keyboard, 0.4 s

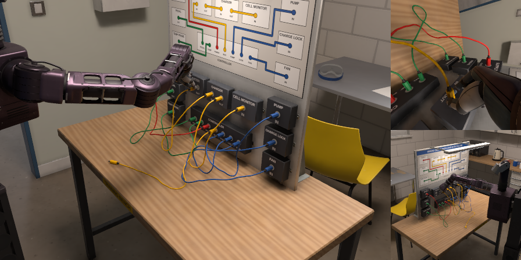R -10 519 1418, 61 75 25, -61 26 75, 3, tips 14 27 104, 14 48 105, 5 38 53, -9 36 47, -18 35 43. Base. Camera 1568, 0 45 89, 100 0 0

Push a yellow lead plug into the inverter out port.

> d5 w2 x3
